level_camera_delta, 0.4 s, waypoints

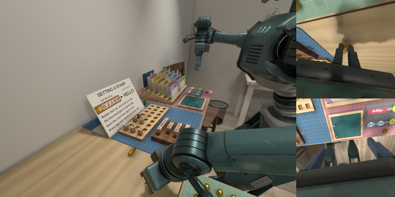R 273 156 791, 0 100 0, 38 0 92, 110. L 14 359 271, -29 87 41, -82 0 -57, 14. Base. Camera 387, 0 40 91, 100 1 0

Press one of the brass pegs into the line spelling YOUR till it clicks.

R500500500 L504440507495514500486 B500500500
